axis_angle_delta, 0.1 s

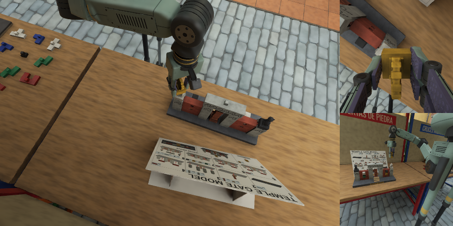R 599 226 258, 1 0 -100, 65 -76 1, 35. Base. Camera 891 274 761, -36 -8 -93, -34 94 5

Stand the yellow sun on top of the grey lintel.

position: -2.0 5.5 -0.2; rotation: 0.01 0.04 1.00 17.5; gripper: 2.6
base: 0.0 0.0 0.0
